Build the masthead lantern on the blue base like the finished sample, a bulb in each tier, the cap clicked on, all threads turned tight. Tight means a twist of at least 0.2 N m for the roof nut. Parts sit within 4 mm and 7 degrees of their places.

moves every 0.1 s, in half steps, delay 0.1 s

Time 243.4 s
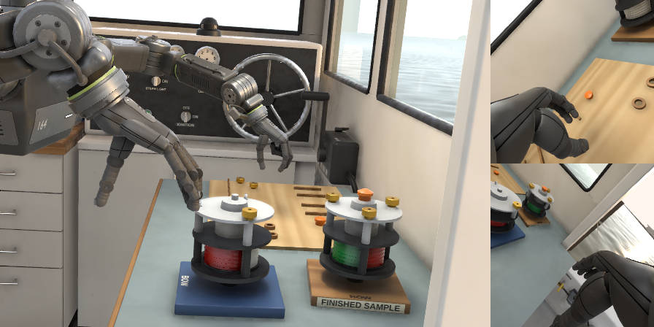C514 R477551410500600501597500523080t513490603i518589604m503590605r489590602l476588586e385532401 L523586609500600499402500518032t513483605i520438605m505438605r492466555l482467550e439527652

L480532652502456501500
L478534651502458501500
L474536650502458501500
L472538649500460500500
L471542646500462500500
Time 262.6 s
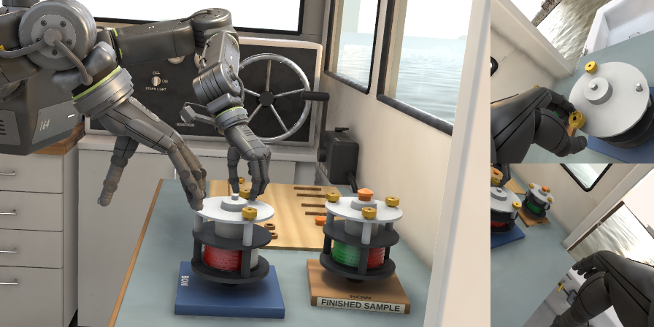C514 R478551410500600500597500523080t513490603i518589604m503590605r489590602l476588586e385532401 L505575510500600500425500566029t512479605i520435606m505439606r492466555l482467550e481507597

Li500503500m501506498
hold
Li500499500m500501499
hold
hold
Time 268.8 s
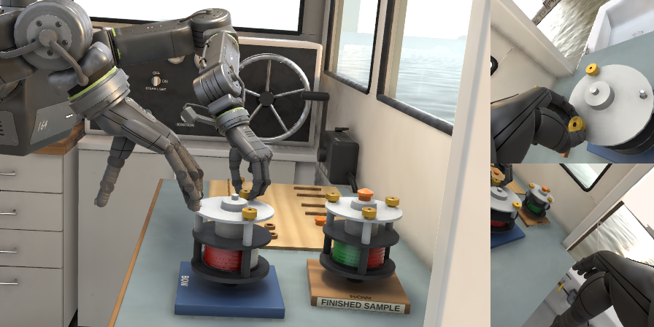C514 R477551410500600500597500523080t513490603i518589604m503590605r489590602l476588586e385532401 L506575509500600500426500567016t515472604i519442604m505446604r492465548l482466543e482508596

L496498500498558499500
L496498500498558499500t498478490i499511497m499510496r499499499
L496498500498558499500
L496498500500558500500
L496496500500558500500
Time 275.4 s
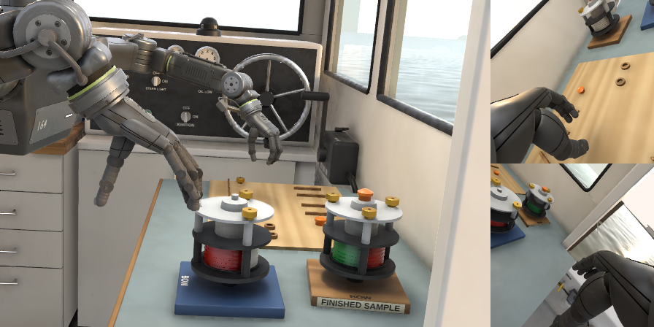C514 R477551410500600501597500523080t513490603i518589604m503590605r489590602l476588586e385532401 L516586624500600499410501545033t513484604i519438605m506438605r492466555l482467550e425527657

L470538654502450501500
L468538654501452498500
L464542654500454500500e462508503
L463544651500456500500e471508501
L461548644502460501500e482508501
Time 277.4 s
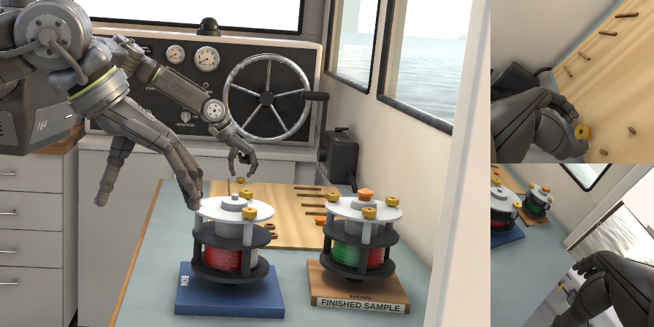C514 R477551410500600500597500523080t513490603i518589604m503590605r489590602l476588586e385532401 L505609674500600500400500494030t513482604i519440605m506439605r492466555l482467550e419529658

Lt500496500i500504500m500505500
L498504499m500505500
Lt500496500i500504500m500505500
Lt500501500i500504500m500499500
Li500504500
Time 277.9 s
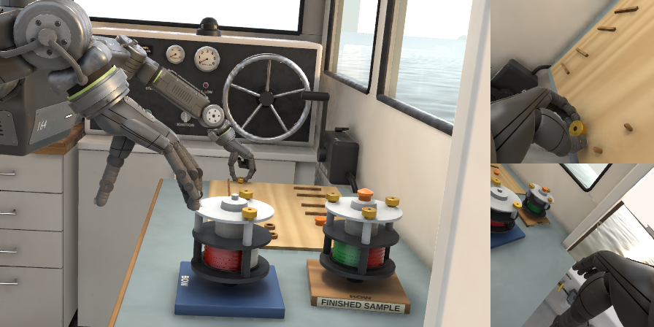C514 R477551410500600500597500523080t513490603i518589604m503590605r489590602l476588586e385532401 L505612674500600500400500494020t513478605i520446605m506446606r492466555l482467550e420529658

Lt500497499i501500500m500502499
Lt501490498i500501499m499505499r500500499l500500499
Lt501491498i500500499r500500497l501500498
Lt500494499m500503499
L499498497i499502500m500504499l501500498
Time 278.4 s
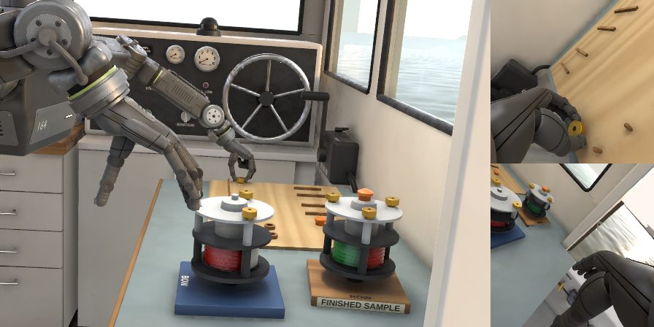C514 R477551410500600500597500523080t513490603i518589604m503590605r489590602l476588586e385532401 L505612674500600500400500494018t513477604i520447605m505446605r492466554l482467549e420529658

Lt500494498m500505498r500500498l500500498
L500498496r500500498l500500498
Lt500492498i500503499m500505498r500500498l500500498
Lr499500498l500500498
Lr499500498
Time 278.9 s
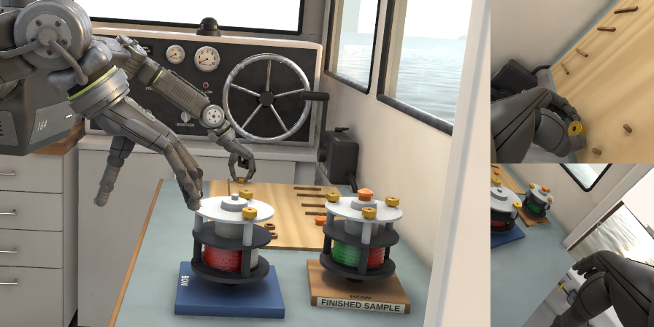C514 R477551410500600500597500523080t513490603i518589604m503590605r489590602l476588586e385532401 L505612674500600500400500494018t513477604i520447605m505446605r492466551l482467546e420529658

Ll500499498
Lm500506498r500499498
L497486497500502500500
L499464491t500491498i499503499l500499499
L502440470500504500500r500499499
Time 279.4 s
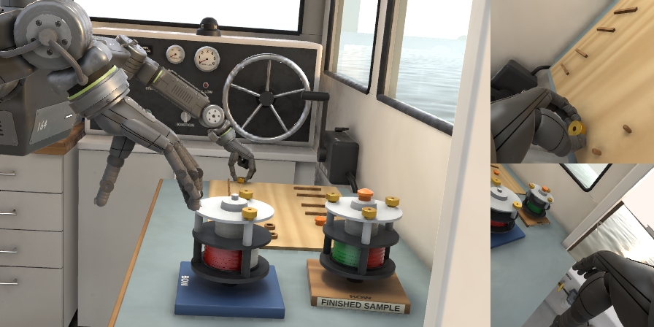C514 R477551410500600500597500523080t513490603i518589604m503590605r489590602l476588586e385532401 L505611674500600500400500494017t513477604i520447605m505446605r492465548l482466544e420529658

L508422440500506500500
L510416409500508500500r500499499
L513416386500508500500t500490498
L515424372500510500500
L514430363500510500500m500507498
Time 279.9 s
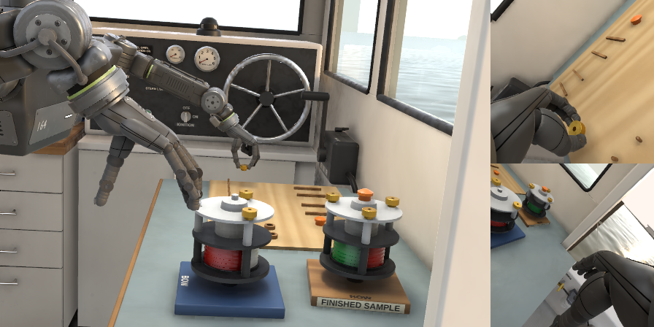C514 R477551410500600500597500523080t513490603i518589604m503590605r489590602l476588586e385532401 L507598660500600500400500498017t513477604i520447605m505446605r492464547l482465543e414528658

L512438358500512500500
L509444354500512500500
L507448353498512499500
L505450353498512499500
L502452351498512499500
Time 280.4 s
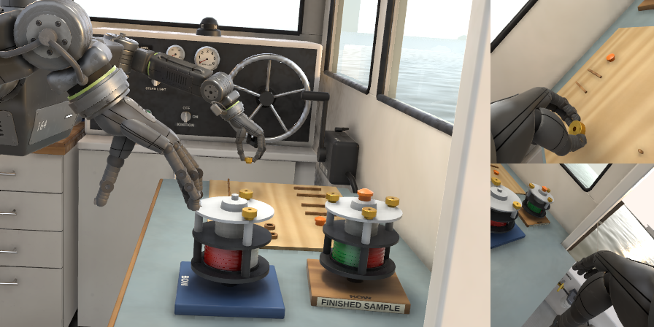C514 R477551410500600500597500523080t513490603i518589604m503590605r489590602l476588586e385532401 L509587633500600501400500505017t513477604i520447605m506446606r492464547l482465543e416527658

L500454350500514500500
L498456350500514500500
Re501500498 L495458351499514502500e578486480
L491460351499514502500e584482475
L489460350498514499500e589474468
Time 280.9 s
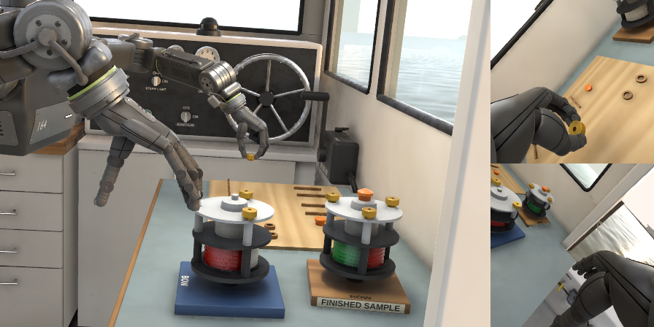C514 R477551410500600500597500523080t513490603i518589604m503590605r489590602l476588586e385532401 L510578605500600500401500514017t513477604i520447605m506446606r492464547l482465543e427526656

L486462351498514499500
L485464350498514499500
L480466351500514500500
L478468350500514500500
L476468349500514500500e609466422
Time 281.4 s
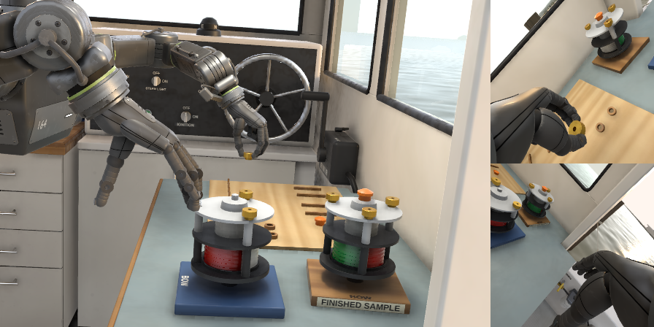C514 R477551410500600500597500523080t513490603i518589604m503590605r489590602l476588586e385532401 L507572577500600500403500522017t513477604i520447605m506446606r492464547l482465543e445522649

L472470349500514500500
L469472351498514499500
L467474350497514501500e596458390
L465476351497514501500e586438378
L462478352497514501500e574422364
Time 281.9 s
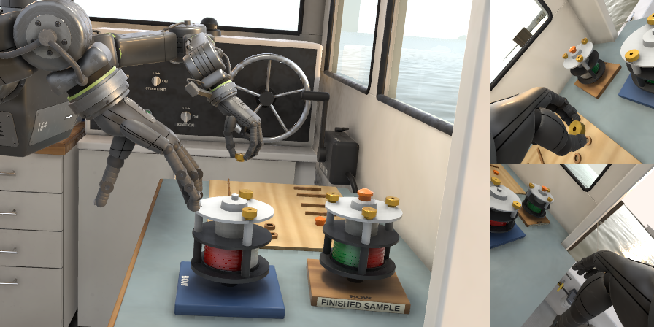C514 R477551410500600500597500523080t513490603i518589604m503590605r489590602l476588586e385533401 L502566545500600500405500532017t513477604i520447605m506446606r492464547l482465543e468513628

L458482352500512500500t499490497m499507496e562414352
L457484354500512500500e550426350
L455488353500512500500e539436345
L453494354498512499500e526448344
L451502358498510499500e519466345
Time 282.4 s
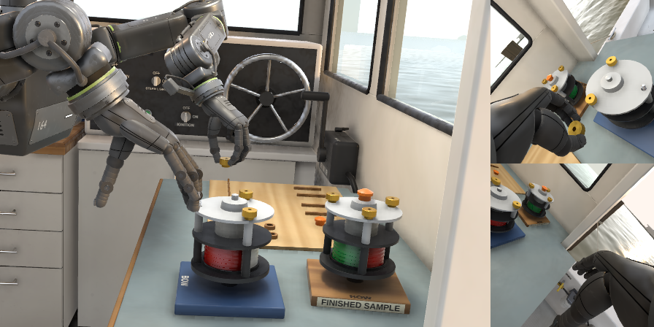C514 R477551410500600500597500523080t513490603i518589604m503590605r489590602l476588586e385533401 L496564520499600501408499539017t513477604i519447605m505446605r492464547l482465543e477502606

L448512361498510499500e513486349
L451524378498508499500
L462536404498508499500
L474536437
L485526468
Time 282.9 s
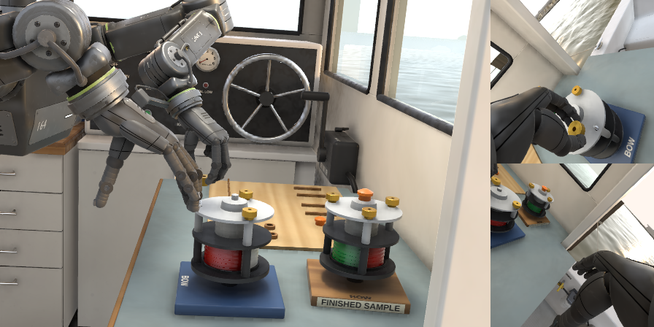C514 R477551410500600501597500523080t513490603i518589604m503590605r489590602l476588586e385532401 L487567496500600501410500544017t513477604i519447605m505446605r492464547l482465543e480498579

L492514488
hold
hold
hold
hold
hold
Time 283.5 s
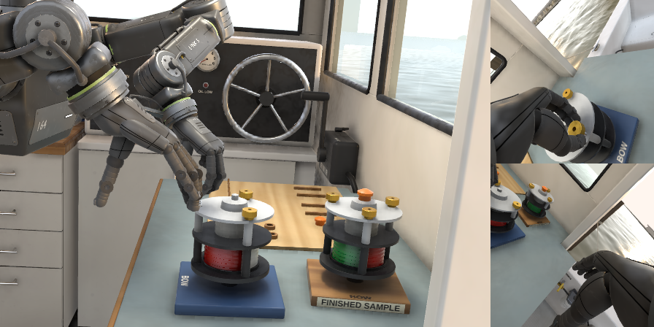C514 R477551410500600501597500523080t513490603i518589604m503590605r489590602l476588586e385533401 L486570493500600500411500545017t513477604i519447605m505446605r492464547l482465543e481501574

L498498504
L497498507
hold
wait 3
L502502501
L504504500500504500500
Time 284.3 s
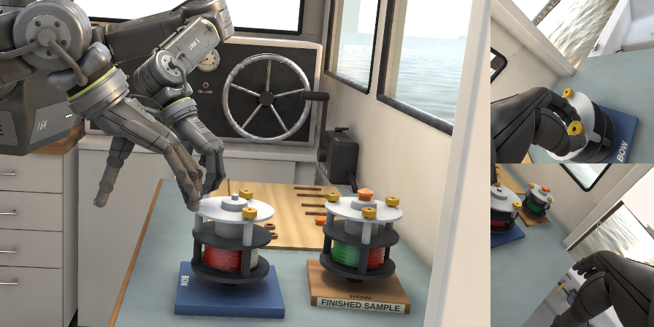C514 R477551410500600501597500523080t513490603i518589604m503590605r489590602l476588586e385533401 L486570493500600500411500545017t513477604i519447605m505446605r492464547l482465543e481501575

L504508500500516500500
L502510501500530500500
L499508502500542500500
L498506504498548499500e504506532
L497504503498550499500
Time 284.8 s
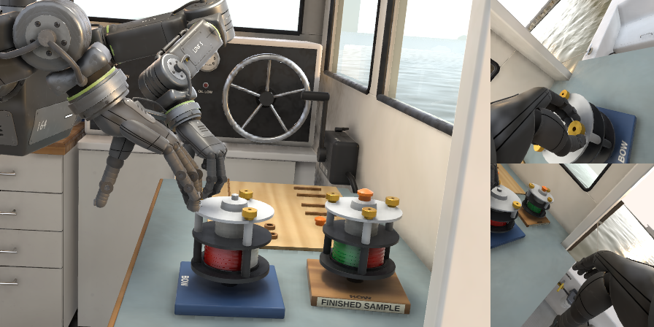C514 R477551410500600501597500523080t513490603i518589604m503590605r489590602l476588586e385533401 L487572493500600500416500555017t513477604i519447605m505446605r492464547l482465543e481502577

L498502504498550499500
L497502503500552500500
L498502504500552500500
L498502504500552500500
L498502504500552500500
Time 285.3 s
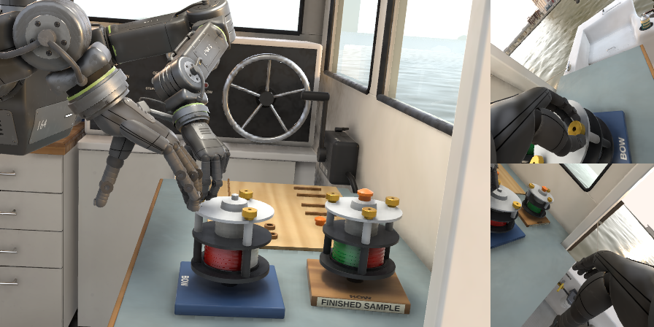C514 R477551410500600501597500523080t513490603i518589604m503590605r489590602l476588586e385532401 L487573493500600500439500579017t513477604i519447605m505446605r492464547l482465543e482503583

L498502504500550500500
L497500503498550499500e499502513
L497500503498552499500
L498500504498552499500
L498500504498552499500
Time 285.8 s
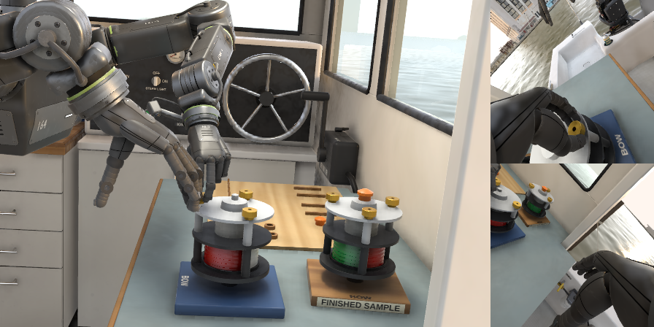C514 R477551410500600501597500523080t513490603i518589604m503590605r489590602l476588586e385533401 L486573493500600501468499595017t513477604i519447605m505446605r492464547l482465543e482504586

L498502504498552499500
L498502504498552499500
L498502504500552500500
L498502504500552500500
L498500504500552500500
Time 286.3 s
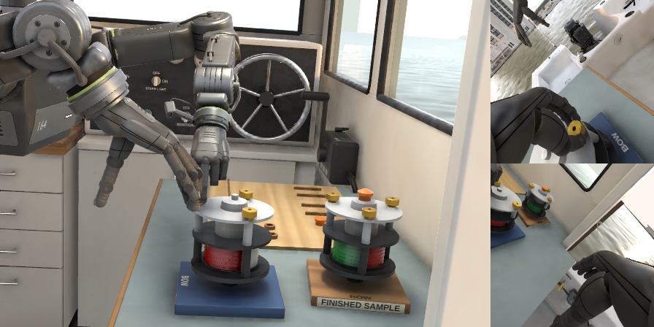C514 R477551410500600501597500523080t513490603i518589604m503590605r489590602l476588586e385533401 L486574493500600500501500600017t513476604i519447605m505446605r492464547l482465543e483511588

L498500504499552502500e507550488
L498500504497550501500
L498500504497538501500
hold
hold
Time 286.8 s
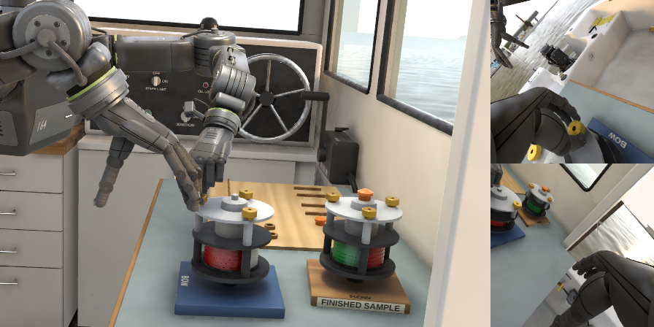C514 R477551410500600501597500523080t513490603i518589604m503590605r489590602l476588586e385533401 L487574494499600500534501594017t513476604i520447605m505446605r492464547l482465543e485520587

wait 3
Lt499493498m500505498
Lt499498500i500501500m500502500
Lt500501500i500499500m500499500
Lt500501500i500498500m500499500
Lt500502500i500498500m500498500
Lt500501500
L497500503501500498500
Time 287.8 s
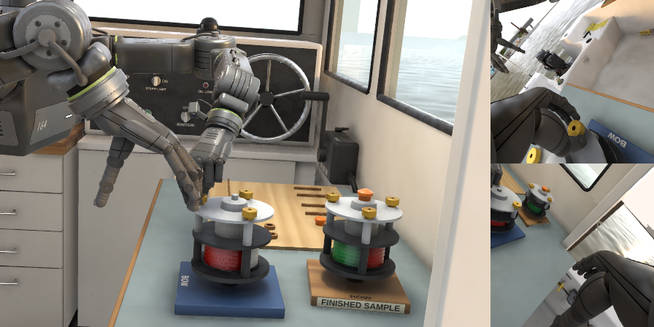C514 R477551410500600501597500523080t513490603i518589604m503590605r489590602l476588586e385533401 L487574494499600499537501593021t513478604i520445605m505444605r492464547l482465543e485521587

L499500502
L496502500
L474502494503500499500
L459502485i500499500r500500503l500500501
L490500472m500499500
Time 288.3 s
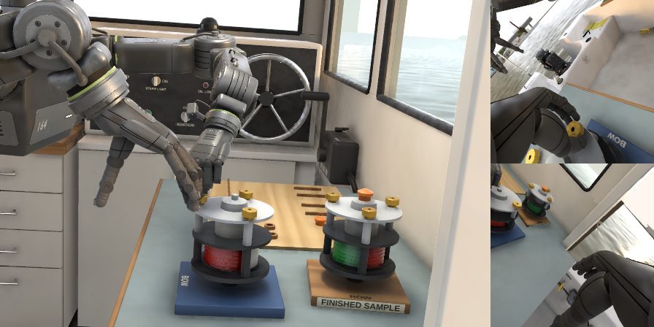C514 R477551410500600501597500523080t513490603i518589604m503590605r489590602l476588586e385533401 L485574493500600500537500593023t513479604i520445605m505443605r492464547l482465543e485520587

L537498468i500499500e501508455
L566498497i500499500l500500501
L561498534498500499500t493493499r500501501
L509500556t491489498l500500501
L449500559t497495499r500501502l500500501
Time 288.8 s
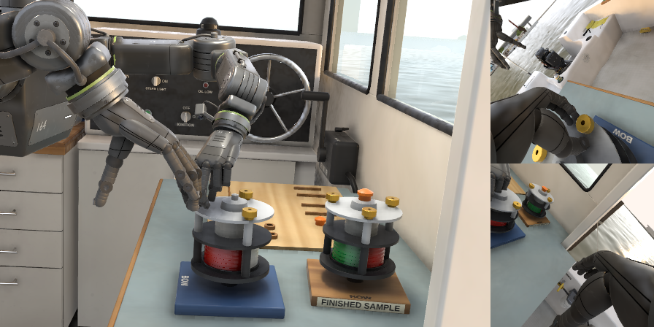C514 R477551410500600501597500523080t513490603i518589604m503590605r489590602l476588586e385533401 L491575492500600501537499593025t514480605i520443605m505442605r492465550l481465545e485521583

L422498520t499500500r500501502l501502503e497476523
L430498480t501502501i501508499r500501502
L488498452
L548500448i500501500r500500501l500500501
L573502485r500500502l500500501
